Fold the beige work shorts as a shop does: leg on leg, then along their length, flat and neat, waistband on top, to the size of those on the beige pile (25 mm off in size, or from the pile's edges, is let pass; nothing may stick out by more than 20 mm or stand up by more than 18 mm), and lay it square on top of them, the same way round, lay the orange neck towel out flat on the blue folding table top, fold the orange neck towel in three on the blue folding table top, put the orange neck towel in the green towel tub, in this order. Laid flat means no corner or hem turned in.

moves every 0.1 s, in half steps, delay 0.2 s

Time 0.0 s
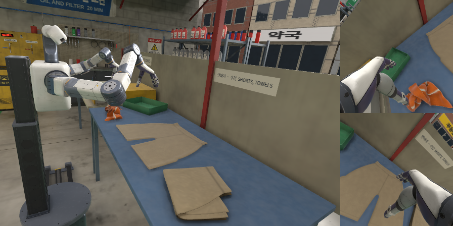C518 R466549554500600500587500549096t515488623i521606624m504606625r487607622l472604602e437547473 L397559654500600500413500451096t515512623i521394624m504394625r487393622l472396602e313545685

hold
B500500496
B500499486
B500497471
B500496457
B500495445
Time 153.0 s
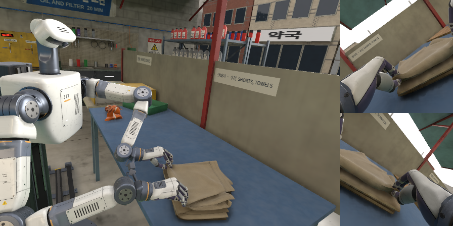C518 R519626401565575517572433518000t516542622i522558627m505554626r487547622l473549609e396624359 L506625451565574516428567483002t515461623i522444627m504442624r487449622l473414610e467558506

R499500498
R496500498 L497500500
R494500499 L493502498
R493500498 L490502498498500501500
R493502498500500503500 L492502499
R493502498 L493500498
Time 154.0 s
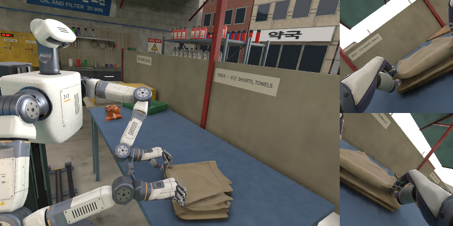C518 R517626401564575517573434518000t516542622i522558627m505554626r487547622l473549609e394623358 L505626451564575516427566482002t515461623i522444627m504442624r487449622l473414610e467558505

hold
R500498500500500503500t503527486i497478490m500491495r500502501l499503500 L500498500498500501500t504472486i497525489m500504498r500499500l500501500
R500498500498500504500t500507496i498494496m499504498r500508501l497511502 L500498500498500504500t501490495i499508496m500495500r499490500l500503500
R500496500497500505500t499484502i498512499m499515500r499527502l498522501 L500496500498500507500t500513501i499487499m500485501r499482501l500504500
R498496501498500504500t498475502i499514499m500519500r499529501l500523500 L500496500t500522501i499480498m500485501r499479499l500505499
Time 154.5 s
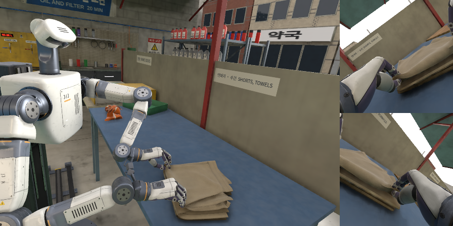C518 R517626400563576516574435518000t517542623i524557627m505555626r487549622l472551609e394623358 L504626451564576516426565482003t516461623i522444627m504441624r487448623l473415610e467558505

R500494500499500506500t499473502i499520499m500516500r501518499 L500496500498500504500t500524502i499480498m500487501r500488500
R500496500499500506500t499487501i499511500r501506498l501508499 L500496500499500506500t500514501i500489499m500494501r501496499
R500496500498500507500t500497500i499505500m500503500l501505499 L503496500498500507500t500504500i500497500m500498500r501495499
R500496500498500507500 L500494500498500507500t500499500i500501500
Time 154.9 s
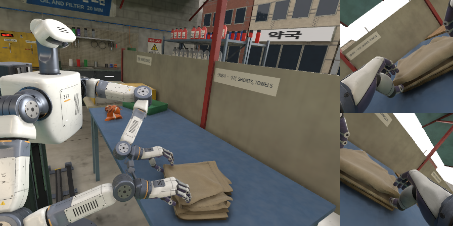C518 R517626400561578515576438519037t515520624i522572625m504573625r487576623l471574610e396622357 L504625451561578515424563482039t515480624i521426625m504425625r486428622l472421609e467557507

R497494500498500510500 L497494500498500510500
R494494499497500513500e515482480 L494494499497500513500
R492494499497500513500e516478472 L493494498497500513500
R490494498496500511500 L489494496496500511500
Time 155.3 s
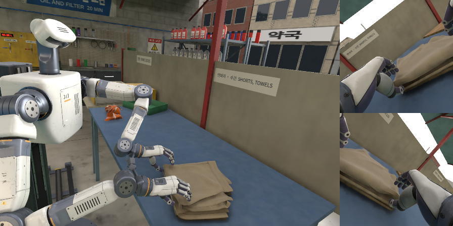C518 R517625400555582514580443520045t515517624i521577625m504577625r488577622l472579609e398621355 L504624451556582514420557481044t515483624i521424625m504423625r487423621l472421609e467556508

R489494496497500513500 L487494497497500513500
R486494496496500514500e511480478 L487494497497500513500
R485494497496500514500e511476476 L486494496497500513500
R483494496496500514500e510474471 L483494496496500514500
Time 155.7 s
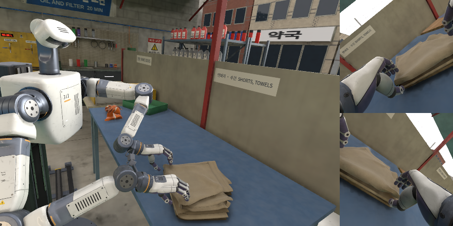C518 R514624400548587512584450521045t515517624i521577625m504576625r488577622l472579609e401617351 L501623450549587512416550480044t515483624i521424625m504423625r487423621l472421609e467554511

R482496494497500515500e510472471 L481494495496500514500
R482494494497500515500e511472473 L481496495497500515500
R485494497497500515500e515476480 L485494497497500515500
R490492498497500515500 L490492498497500515500
